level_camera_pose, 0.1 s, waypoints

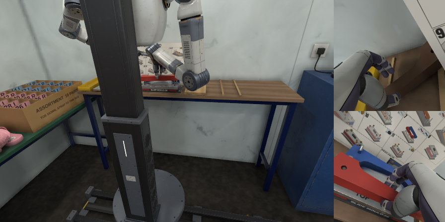R -74 309 1122, -4 99 12, 27 -10 96, 22, tips 14 28 124, 23 65 125, 5 65 126, -10 43 56, -22 42 51. L -395 347 1367, -21 97 9, 31 15 -94, 40, tips 15 -19 124, 24 -74 125, 6 -74 126, -10 -40 66, -22 -39 59. Base. Camera 1234, -2 45 89, 100 5 0
R482577530496599512527490596022t500500500i500500500m500500500r500500500l500500500 L401587592479597509531515406040t500500500i500500500m500500500r500500500l500500500 B500500500

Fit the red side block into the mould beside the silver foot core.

R482577530496599513527489596007t503533486i498484494m501483492r500499500 L401587592479597510531516406042
